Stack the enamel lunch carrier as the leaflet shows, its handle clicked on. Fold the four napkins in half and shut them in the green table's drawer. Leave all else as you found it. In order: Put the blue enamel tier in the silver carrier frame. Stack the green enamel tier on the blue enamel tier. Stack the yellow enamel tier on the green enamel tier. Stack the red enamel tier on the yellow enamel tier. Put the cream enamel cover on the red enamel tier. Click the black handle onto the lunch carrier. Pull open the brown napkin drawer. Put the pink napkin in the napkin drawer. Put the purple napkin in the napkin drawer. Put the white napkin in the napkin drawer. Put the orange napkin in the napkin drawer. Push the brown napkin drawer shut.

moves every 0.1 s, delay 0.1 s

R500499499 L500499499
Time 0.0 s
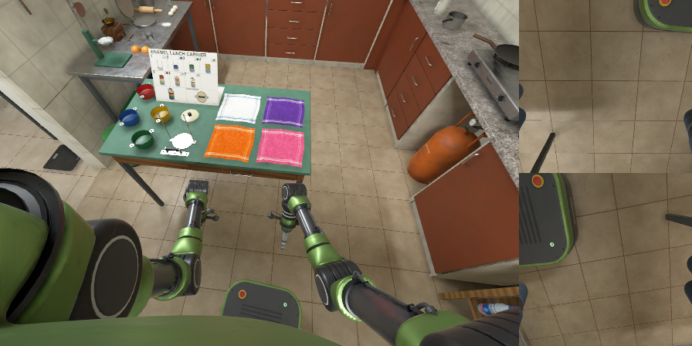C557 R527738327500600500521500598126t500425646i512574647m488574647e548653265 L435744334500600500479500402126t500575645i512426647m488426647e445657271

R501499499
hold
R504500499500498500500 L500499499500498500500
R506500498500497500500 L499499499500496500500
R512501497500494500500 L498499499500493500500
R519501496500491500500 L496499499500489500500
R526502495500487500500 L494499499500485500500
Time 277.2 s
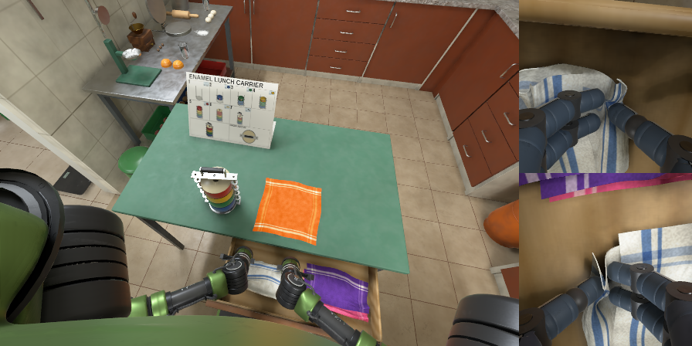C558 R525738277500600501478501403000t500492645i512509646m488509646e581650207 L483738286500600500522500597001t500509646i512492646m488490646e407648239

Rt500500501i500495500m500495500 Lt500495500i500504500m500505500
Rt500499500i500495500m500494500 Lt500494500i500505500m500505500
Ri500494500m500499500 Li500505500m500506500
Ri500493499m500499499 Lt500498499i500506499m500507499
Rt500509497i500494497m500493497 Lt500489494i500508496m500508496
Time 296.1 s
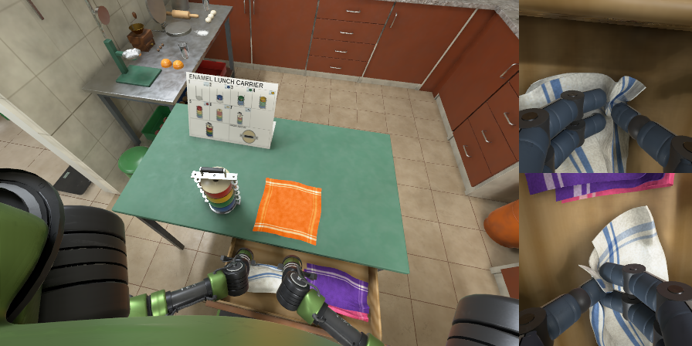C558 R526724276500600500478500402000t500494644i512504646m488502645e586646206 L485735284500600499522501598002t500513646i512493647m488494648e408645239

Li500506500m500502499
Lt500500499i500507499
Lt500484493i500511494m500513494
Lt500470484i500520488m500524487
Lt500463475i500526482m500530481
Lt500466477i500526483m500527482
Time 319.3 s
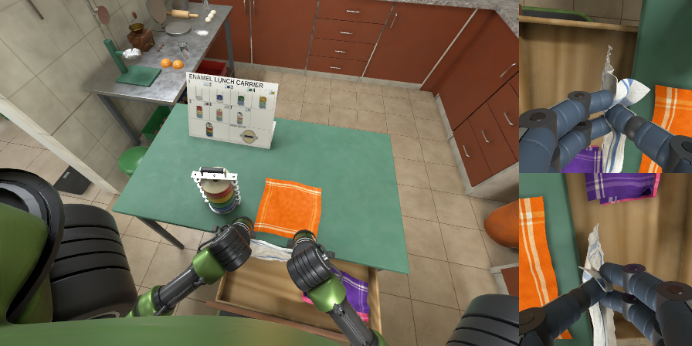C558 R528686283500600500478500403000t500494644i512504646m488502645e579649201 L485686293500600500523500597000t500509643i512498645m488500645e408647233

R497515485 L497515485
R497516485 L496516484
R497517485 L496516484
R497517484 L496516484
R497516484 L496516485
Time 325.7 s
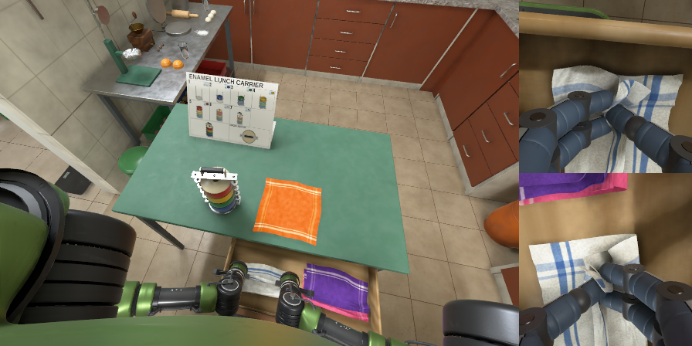C558 R522734264500600499478499403000t500494644i512504646m488502645e591648213 L479734273499600499523501597000t500509643i512498645m488500645e396643252

R500488493492500501500 L498488494492500502500
R500486492491500502500 L499486493491500502500
R500485491490500502500 L499484493490500502500
R500485491489500502500 L499484493489500502500
R499485491489500502500 L498484492489500502500
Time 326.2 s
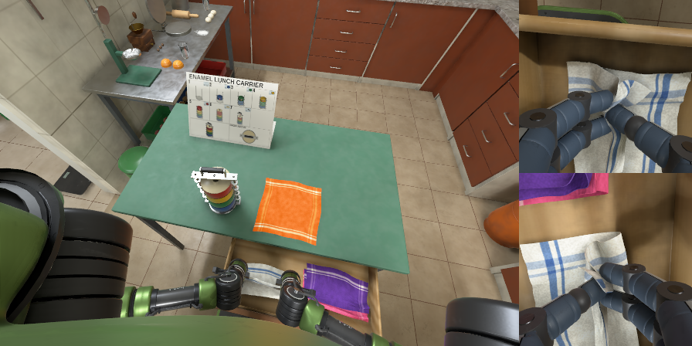C558 R522729261497599488478487403000t500494644i512504646m488502645e591647209 L478729270497599488523513597000t500509643i512498645m488500645e396643245

R499486491490500502500 L498485492490500502500
R499487490490500502500 L498487490490500502500
R499489489491500502500 L498489489491500502500
R498491487491500502500 L498492487491500502500
R498493486492500501500 L497493486492500502500
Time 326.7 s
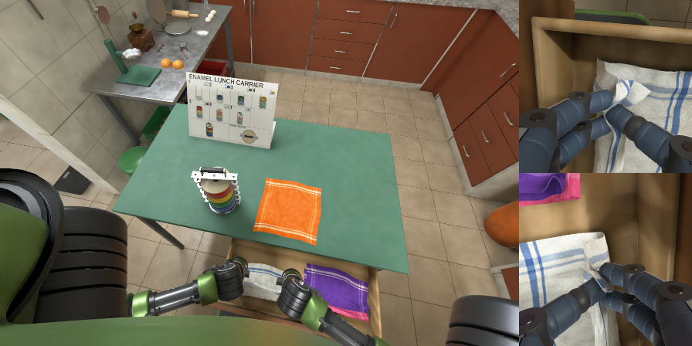C558 R521724257494596474478473406000t500494644i512504646m488502645e589647205 L478723266494596474522527594000t500509643i512498645m488500645e398643240

R497494485492500501500 L496494486492500502500
R497495485492500501500 L496495486492500502500
R497496485492500501500 L497496486493500502500
R498497486493500501500 L497497486493500502500
R498500489494500501500 L498500489495500501500
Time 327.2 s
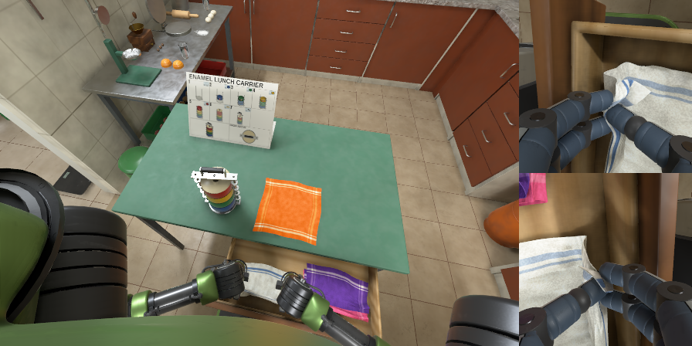C558 R520721250492593464479463410000t500494644i512504646m488502645e589647205 L476721260491593464521537590000t500509643i512498645m488500645e397643240

R499503492496500501500 L498503493496499501500
R500507496497500501500 L498507497
R500509499 L499509499
R501511500 L500511500499500500500
R501511501 L500511501
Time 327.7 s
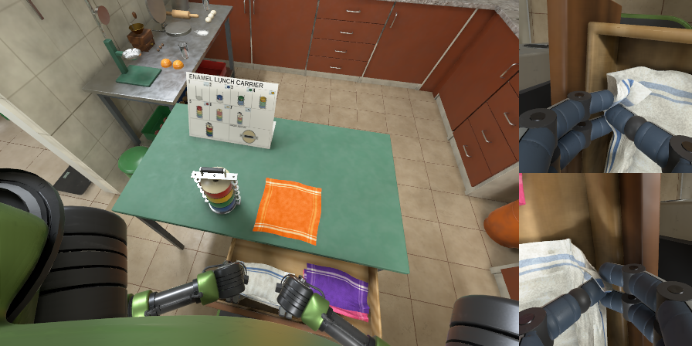C558 R519723248490591459480458412000t500494644i512504646m488502645e588647205 L476723258491591460520541589000t500509643i512498645m488500645e398643240

R501511501 L500511501
R501510501 L499509501
R501508501 L499507501
R501505500 L499505501
R501503500
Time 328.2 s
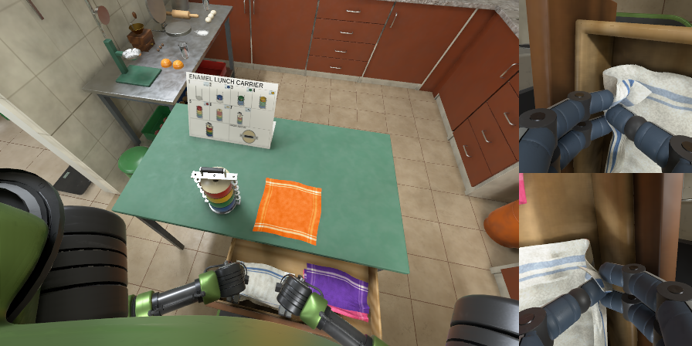C558 R519727249490591459480458412000t500494644i512504646m488502645e587648205 L476726258491591459521542588000t500509643i512498645m488500645e399644239

hold
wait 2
R501501500 L500501501
R501502501 L500502502
R501504503 L500504504
R501505505 L500505505
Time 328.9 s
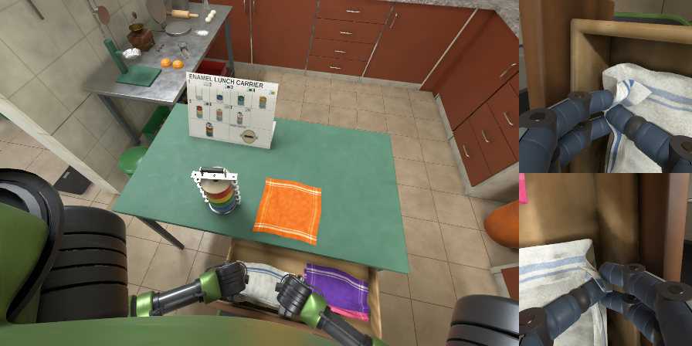C558 R519727249490591459480458412000t500494644i512504646m488502645e587648205 L476727259491591459521542588000t500509643i512498645m488500645e400644238

R502507507 L501506507
R502507508 L501507508
R503508508 L501507509
R503508509 L501508509
R503507509 L501507509
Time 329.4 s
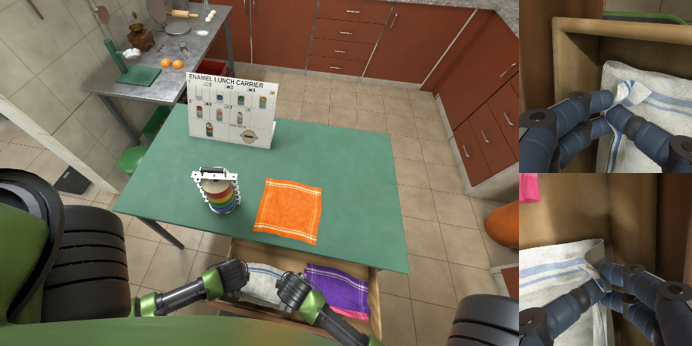C558 R520730252490591459480458412000t500494644i512504646m488502645e583649204 L477730262491591459521542588000t500509643i512498645m488500645e404645236

R502507509 L501507510
R503507509 L501506510
R502507510 L501506511
R503506511 L501506510
R502506510 L501506510
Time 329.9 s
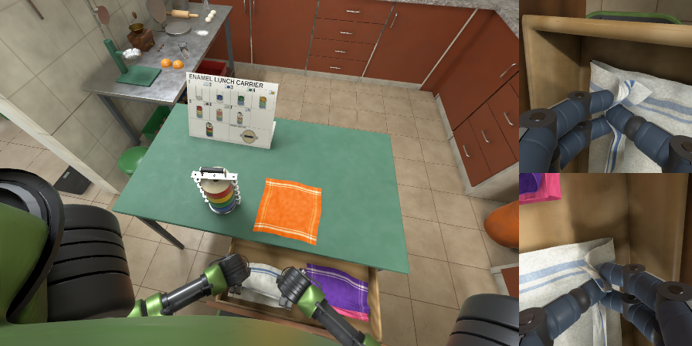C558 R521732256490591459480458412000t500494644i512504646m488502645e579650204 L477732266491591459521542588000t500509643i512498645m488500645e408647233

R503505510502500499500 L501506510502500500500
R502505509503500499500 L502505510503500500500
R503504509505500498500 L502504510505500499500
R502503509507500498500 L502503509507500499500
R502503509508500498500 L501502509508500498500
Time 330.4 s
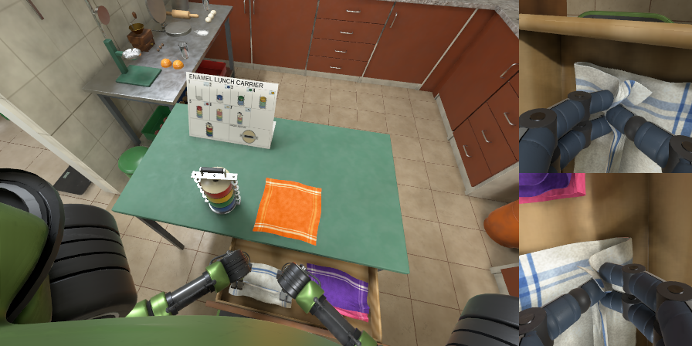C558 R522734260491592462479461410000t500494644i512504646m488502645e578651204 L478734270491592462521539590000t500509643i512498645m488500645e410648233

R502502509508500498500 L501502509509500498500
R502502508508500498500 L501502508508500498500
R502502507507500499500 L501502507507500499500
R502502505506500499500 L501502506506500499500
R502502504504500499500
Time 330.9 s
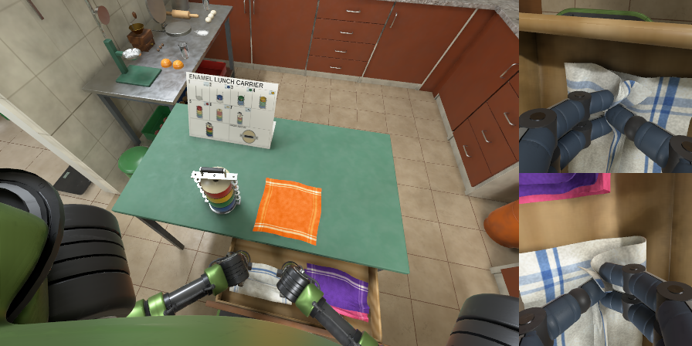C558 R522735264494596472478472407000t500494644i512504646m488502645e580650204 L479735274494596472522528593000t500509643i512498645m488500645e408647234

hold
hold
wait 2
Rt500529480i500477485m500478486 Lt500471481i500522486m500522486
Rt500511492i500493494m500495495 Lt500488493i500505495m500504495
Rt500489500i500514500m500516501 Lt500509501i500484501m500483501
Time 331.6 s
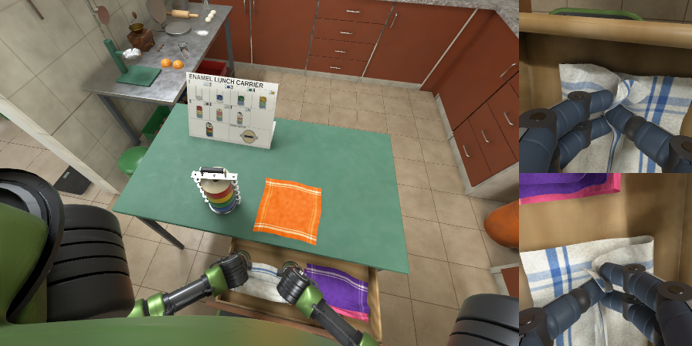C558 R523735265494597475478474406000t500494643i512504645m488502645e580650205 L479735275494597475522526594000t500509643i512498645m488500645e407647235

Rt500480502i500521501m500523502 Lt500517502i500477501m500475501
Rt500477503i500522501m500524502 Lt500521503i500476502m500475501
Rt500486502i500513501m500514501 L500500500t500513502i500486501m500485501
Rt500495500m500505500 Lt500504501i500495501m500495501
Ri500500501
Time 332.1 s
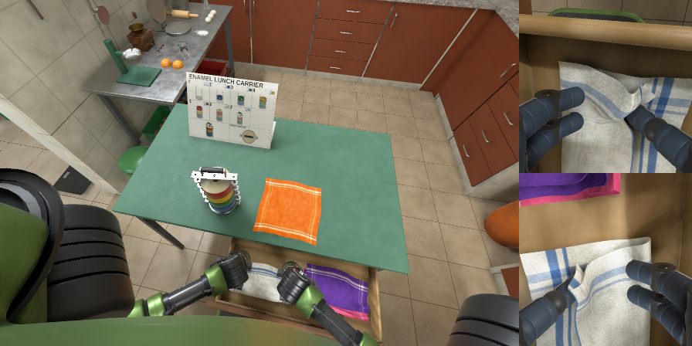C558 R523735265494597475478474406036t500473645i512526646m488526646e580650205 L479735275494597475522526594036t500527645i512474647m488474646e407647234

Rt500501500m500499500 Li500501500
Ri500499500
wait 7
R500500500501500500500 L500500501501500500500
R500499501502500500500 L500499502502500500500
R501499503503500500500 L501499504503500499500
R501498506505500499500 L502498505505500499500
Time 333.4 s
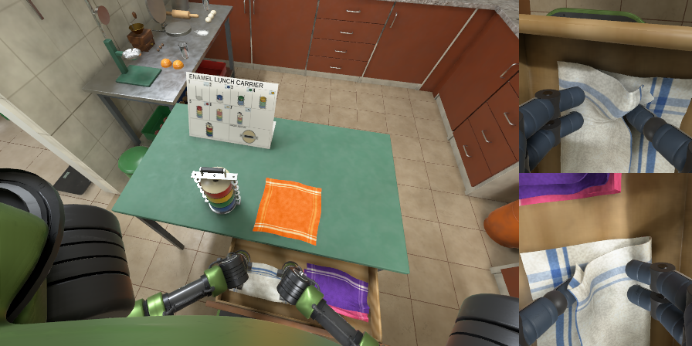C558 R523735265494597476478475406034t500474645i512525646m488525646e581650205 L479735275494597476522525594034t500526646i512475647m488475647e407647235

R502498508506500499500 L502498507506500499500
R502497509507500498500 L502497508507500499500
R502497509507500498500 L502496509507500498500
R502496509508500498500 L502496509508500498500
R502494509507500499500 L502494509507500498500
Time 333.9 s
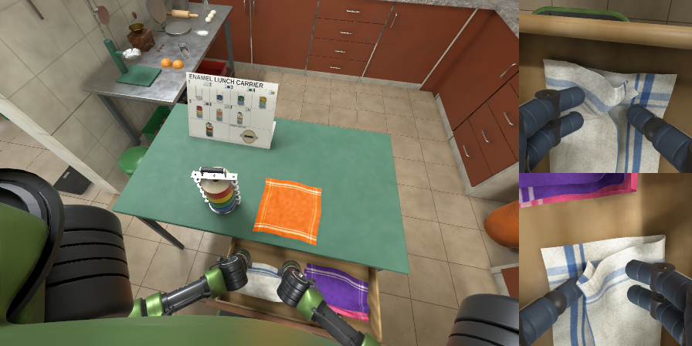C558 R524734268497599484478484404034t500474645i512525646m488525646e582650205 L480734278496599484523516596034t500526646i512475647m488475647e405646236

R502492508507500499500 L502492508507500499500
R501489507506500499500 L502489507506500499500
R501487505506500499500 L501487505506500499500
R501485504505500499500 L501485504505500499500
R501484504505500499500 L501484504505500499500
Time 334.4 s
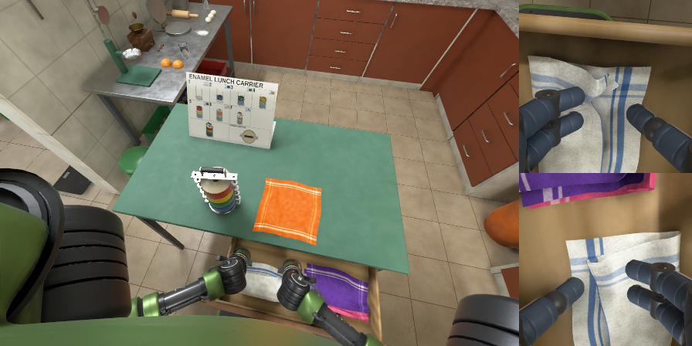C558 R524731272498600494477493403034t500474645i512525646m488525646e585649205 L481730282498600494523507597034t500526646i512475647m488475647e402645237

R501485504505500499500 L501485504505500499500
R501487504504500499500 L501487504504500499500
R501490503503500499500 L500490503503500499500
R500493501502500499500 L500493502
hold
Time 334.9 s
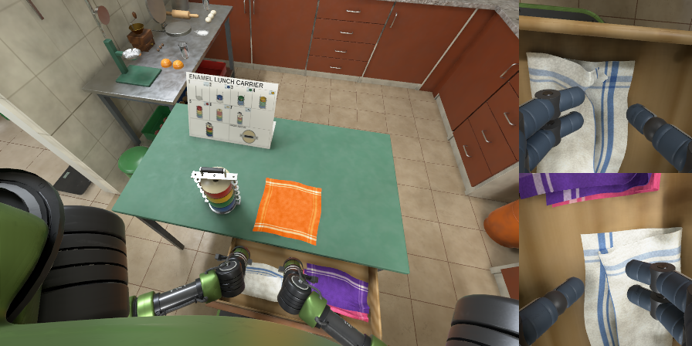C558 R525725273500600500477499403034t500474645i512525646m488525646e587648205 L481725283500600500523501597034t500526646i512475647m488475647e400644238

L500499500501500500500
hold
hold
hold
R500501500 L500500499
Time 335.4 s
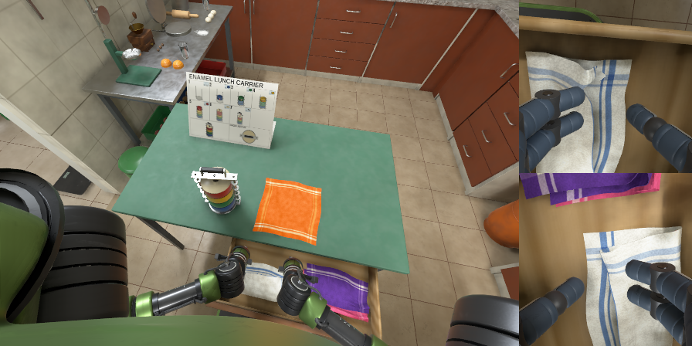C558 R525724273500600500477500403034t500474645i512525646m488525646e587648205 L481724284500600501523499597034t500526646i512475647m488475647e399644238

R500502499 L500502498
R499506497 L500506497
R498509495 L500510495
R497513494 L501513493
R497515493 L501514492
R497516493 L501515492
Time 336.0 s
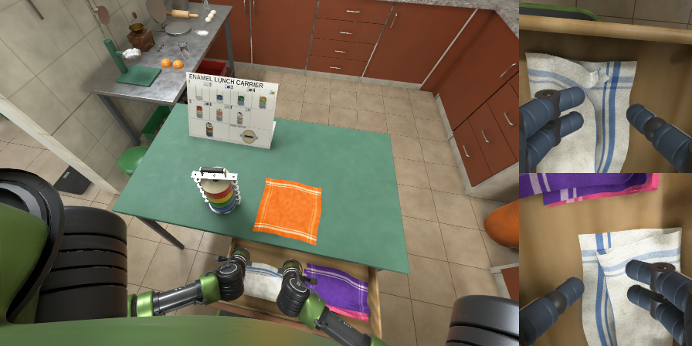C558 R524728272500600500477500403034t500474645i512525646m488525646e588648207 L481728282500600501523499597034t500526646i512475647m488475647e399644242

R497515493 L501515492
R497514494 L501515493
R498513495 L501513495
R499511497 L501511497
R500509498 L501509498
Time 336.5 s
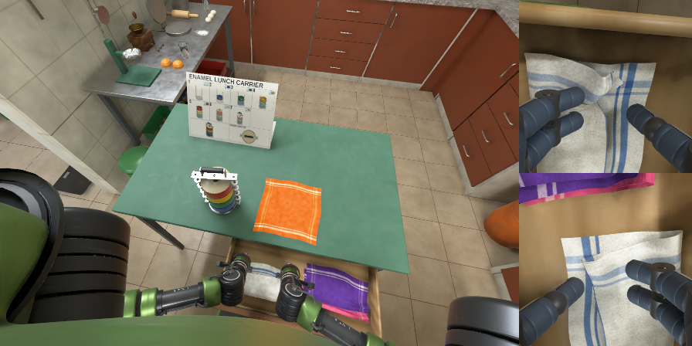C558 R523734269500600500477500403034t500474645i512525646m488525646e588649210 L482734279500600501523499597034t500526646i512475647m488475647e400645245

R500508499 L500508499
R500507500 L500507499
R500507500 L500507500
R500506500 L500506500
R500505500 L500505500
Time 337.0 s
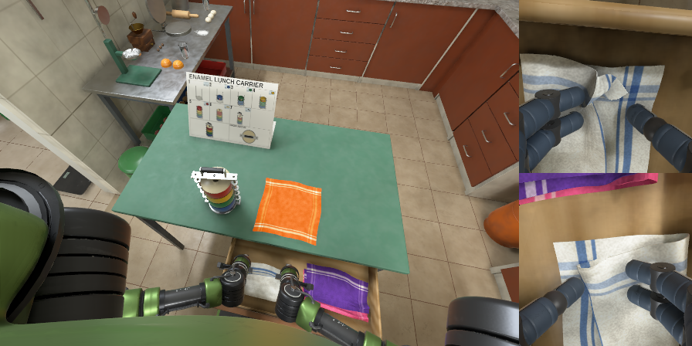C558 R523737269500600500477500403034t500474645i512525646m488525646e587649211 L482737279500600501523499597034t500526646i512475647m488475647e401646246

hold
hold
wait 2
R500501500i500501501
hold
R500501501
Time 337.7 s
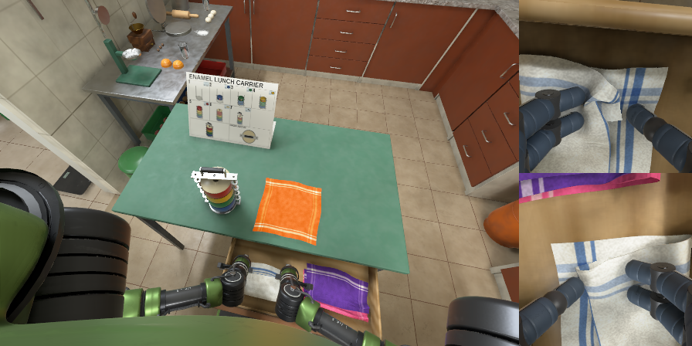C558 R523738269500600500477500403034t500474645i512525646m488525646e587649211 L482738279500600500523500597034t500526646i512475646m488475647e401646246

R501501502m500500501 L501501502
R501501505 L501501505
R502501507 L502500508
R502501509 L502500510
R503502510 L502501511
R503502511m500499500 L502501511
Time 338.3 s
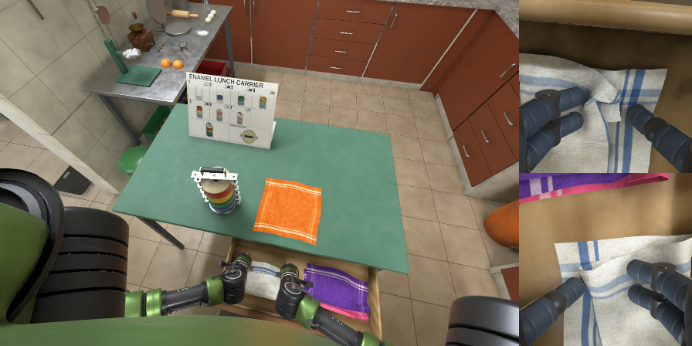C558 R525735272500600500478500402035t500474645i512526647m488526647e587647210 L484736281500600500522500598034t500526646i512475646m488475647e405644242

R503502511 L502500511
R503502511 L502500510i500500501
R503502511 L502501510m500501500
R503502510i500499500 L502501510
R503501510m500499499 L502501511m500501499
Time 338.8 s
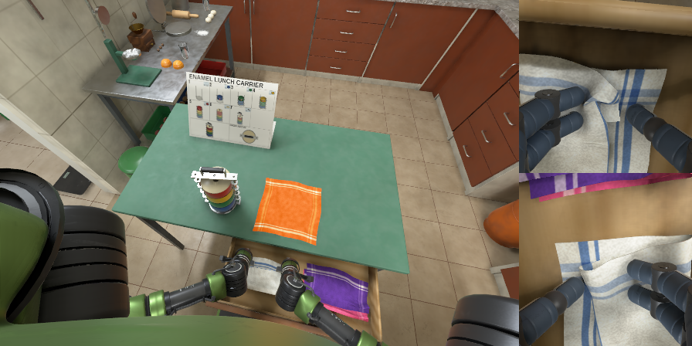C558 R526735276500600500478500402035t500474645i512526647m488526647e583648208 L485736286500600500522500598034t500526646i512474647m488475647e408645238

R503501510 L502501510
R502501509 L502501509i500501500
R501501506i500499500 Lm500499501
L501501503m500499501
hold
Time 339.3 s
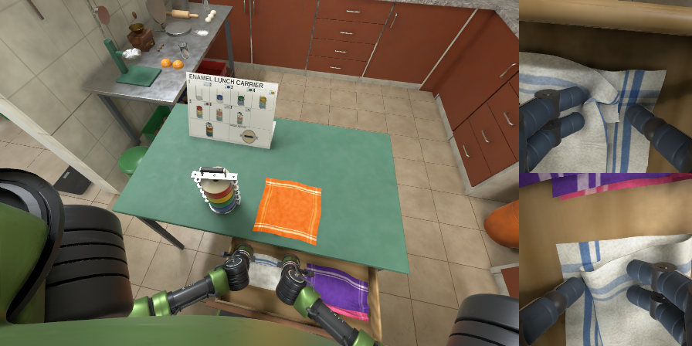C558 R526735280500600500478500402034t500474645i512526647m488524646e581649208 L485736289500600500522500598034t500526646i512474647m488475646e411646236

R501501501i500499500
hold
Ri500498500 Li500501500
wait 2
Ri500499500 L500500500
R500500500 L500499500
R500498499 L500497500
R500495499 L500495500
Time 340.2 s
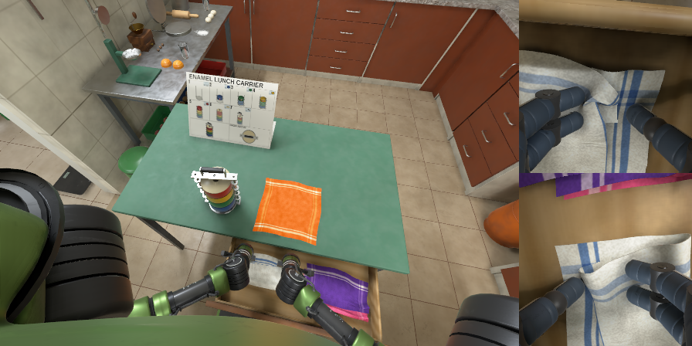C558 R526735280500600500478500402034t500474645i512524646m488524646e581649207 L485735289500600500522500598034t500526646i512475647m488475647e411646236

R500492499 L500493499
R500491498i500501500 L500492498
R499492495 L499492495
R499493492 L498492492
R498493490 L498493489
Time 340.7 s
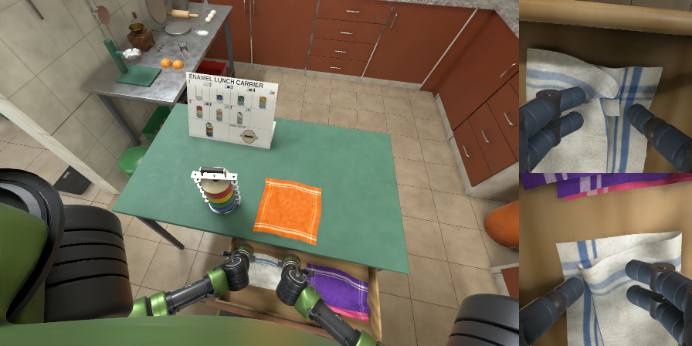C558 R525735278500600500477500403034t500474645i512525646m488524646e581650206 L484735288500600501523499597034t500526646i512475647m488475647e407647237

R498494488 L497494488
R497495487 L497495487
R497496486 L497496486
R497498486 L497498485
R497499486 L498499485
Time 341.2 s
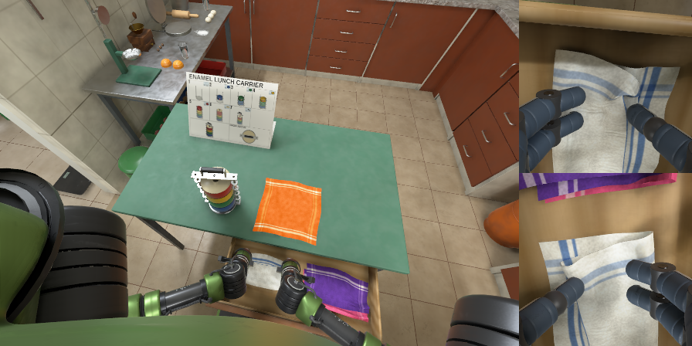C558 R524733273500600501477501403034t500474645i512525646m488524646e586649208 L482733282500600501523499597034t500526646i512475647m488475647e402645242

R497500485 L497499486
R497500485 L497500486
R497500486 L497500486
R497500488 L497500487
R498500491 L498500491
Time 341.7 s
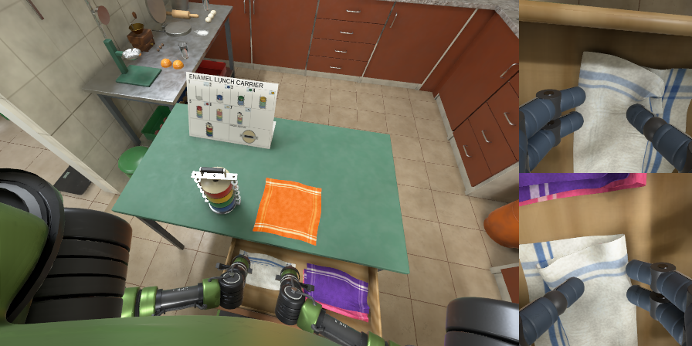C558 R522733267500600501477501403034t500474645i512525646m488524646e590648211 L481733277500600501523499597034t500526646i512475647m488475647e398644249

R499500494 L499500494
hold
hold
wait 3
R500500502
R501500506499500500500
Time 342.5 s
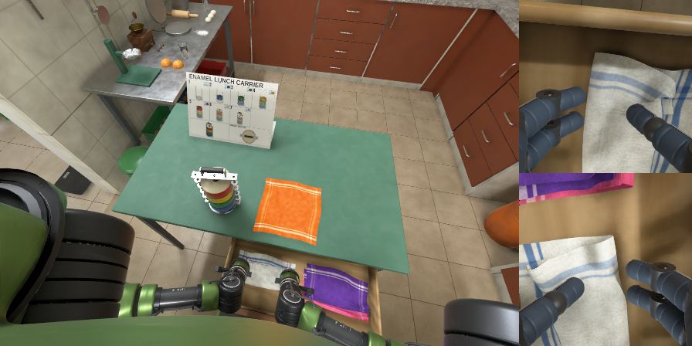C558 R522733266500600500477500403034t500474645i512525646m488524646e591648212 L481733275500600501523500597034t500526646i512475647m488475647e397644251

R502501510
R503501513
R504501516499500501500
R505501517
R505502517498500500500
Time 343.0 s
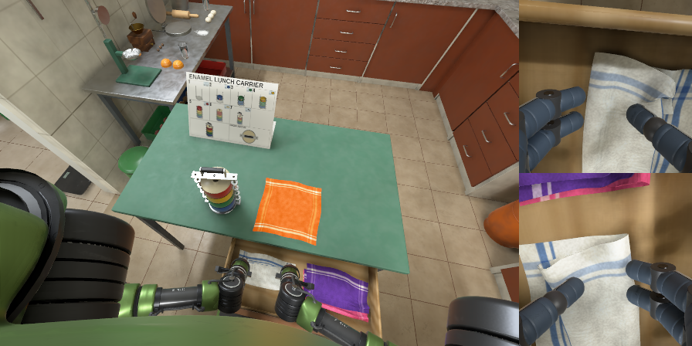C558 R523733270500600499477499403034t500474645i512525646m488524646e586649208 L481733275500600501523500597034t500526646i512475647m488475647e397644251

R505502515
R504502515499500500500
R504502513
R504503511
R504504509
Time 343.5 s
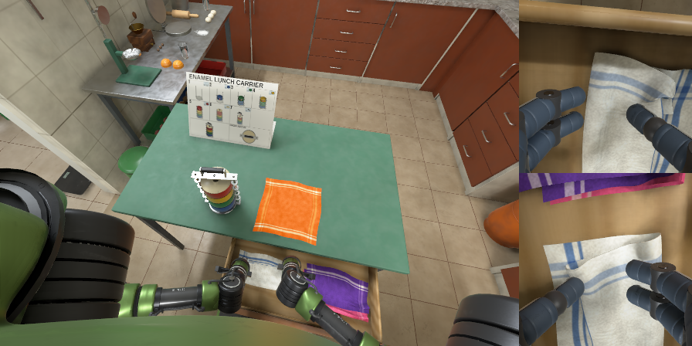C558 R525734277499600497477497403034t500474645i512525646m488524646e580650205 L481733275500600501523500597034t500526646i512475647m488475647e398644251

R503505507
R502505505
R501505503
R501505501
R500506501
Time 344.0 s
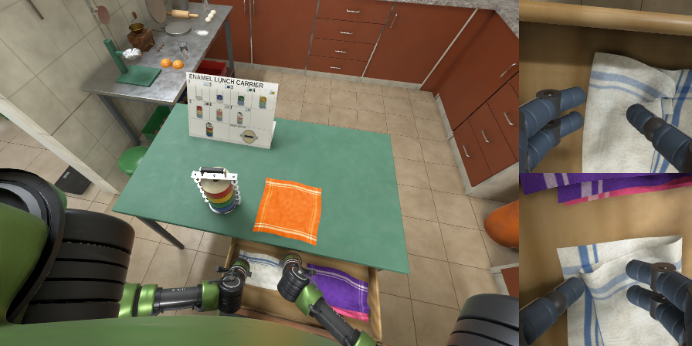C558 R526736279499600497477497403034t500474645i512525646m488524646e578651205 L481733275500600501523500597034t500526646i512475647m488475647e398644251

R500506500
R500505500
R500504499
hold
hold
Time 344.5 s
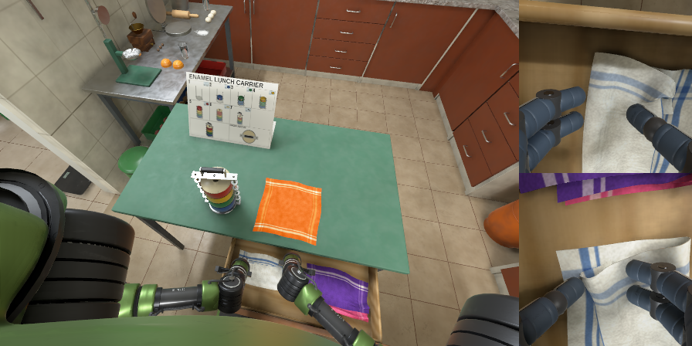C558 R526738279499600497477497403034t500474645i512525646m488524646e578651205 L481733275500600501523500597034t500526646i512475647m488475647e398644251

Rt500500501
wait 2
Rt500497501i500502500m500503501
R500502497t500494500i500504500m500505500
R500502496t500493500
R500502496t500493501i500503500m500503500
